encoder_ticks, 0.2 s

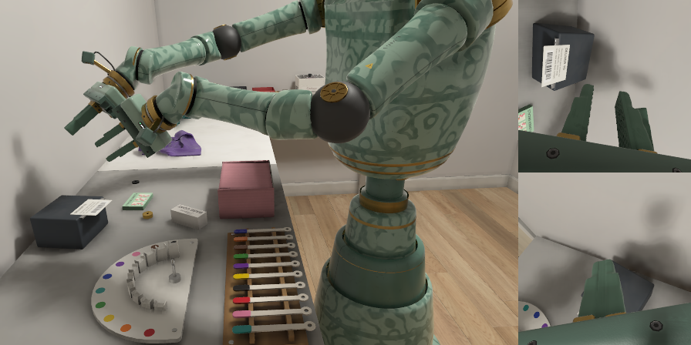R joints 76 20 -79 60 54 -40 -133, 740 -102 250, 78 28 -56, 34 -94 1, 0. L joints 61 14 -66 75 34 -51 -35, 667 0 226, 77 -37 -52, 47 -22 86, 25. Torso joints 391. Base. Camera 604 813 468, -28 -89 -37, -95 31 -2
2917,2273,1147,2734,2657,1589,532,0,2743,2211,1298,2905,2437,1471,1647,25,391,0,0,2048

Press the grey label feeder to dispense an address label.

2915,2272,1146,2731,2655,1593,530,2,2742,2210,1297,2902,2434,1475,1646,25,391,0,0,2048
